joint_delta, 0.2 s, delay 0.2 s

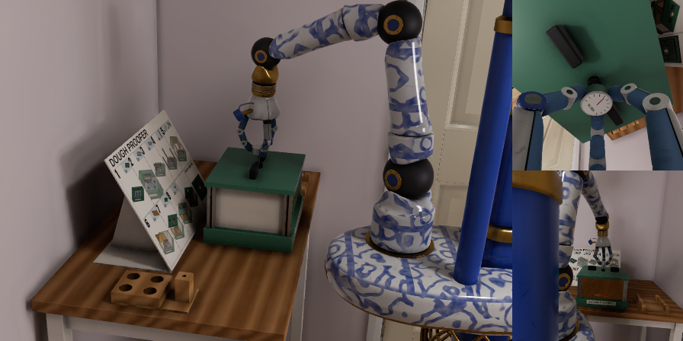R joints 48 6 25 110 -8 61 46, 412 -180 223, 4 -10 -99, 42 -90 11, 31, tips 0 -25 146, 19 12 145, -20 11 146. Torso joints 502. Base. Camera 317 1367 767, 6 -93 -36, -100 -8 4

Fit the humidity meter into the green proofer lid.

R553520563527478462524485t500522490i475484484m526483483 B500500500
